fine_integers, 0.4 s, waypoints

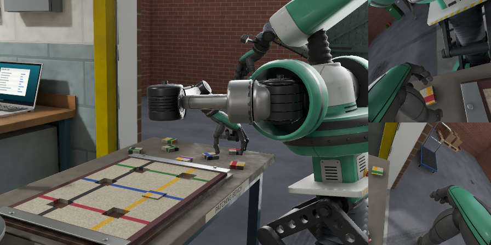R 522 -343 1076, 2 -1 -100, 95 -33 2, 96, tips 15 -12 123, 21 106 124, 4 106 125, -13 107 122, -28 104 102. L 375 -30 873, -1 -1 -100, 81 59 -1, 62, tips 15 -8 124, 24 -85 126, 7 -85 126, -10 -41 66, -21 -39 59. Base. Camera -411 1124 1248, 64 -74 -20, -76 -65 2
52215,-34270,107580,25432,18129,91,9600,1495,-1203,12307,2111,10565,12424,395,10633,12532,-1254,10669,12162,-2814,10437,10222,37500,-3007,87342,-14178,-27962,191,6183,1524,-807,12430,2388,-8508,12563,659,-8473,12561,-976,-4067,6607,-2138,-3903,5949,0,0,0

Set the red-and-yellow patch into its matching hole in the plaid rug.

52219,-34263,107601,25436,18139,104,9600,1492,-1200,12307,2113,10562,12425,393,10631,12533,-1256,10666,12164,-2815,10434,10224,37681,-8681,84580,-16584,-26593,195,6177,1515,-839,12430,2383,-8512,12569,656,-8492,12564,-978,-4071,6620,-2093,-3904,5881,-17,-15,-1
